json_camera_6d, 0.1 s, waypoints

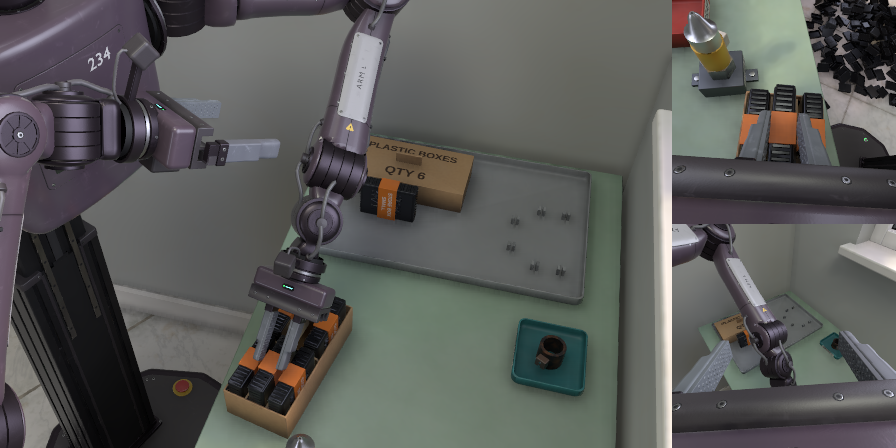R -113 -111 909, 73 -9 68, 63 45 -63, 110. L -92 191 1136, -31 95 6, -90 -31 31, 27. Base. Camera 1052, 0 -70 -72
{"right": {"position": [-0.113, -0.111, 0.909], "rotation": [0.250, -0.886, -0.389, 0.635, 0.454, -0.625], "gripper": 0.110}, "left": {"position": [-0.092, 0.191, 1.136], "rotation": [-0.317, -0.041, -0.947, -0.896, -0.314, 0.314], "gripper": 0.027}, "base": [0.000, 0.000, 0.000]}

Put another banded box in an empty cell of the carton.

{"right": {"position": [-0.113, -0.111, 0.910], "rotation": [0.249, -0.887, -0.389, 0.635, 0.453, -0.626], "gripper": 0.110}, "left": {"position": [-0.092, 0.195, 1.141], "rotation": [-0.317, -0.041, -0.948, -0.896, -0.314, 0.313], "gripper": 0.023}, "base": [0.000, 0.000, 0.001]}
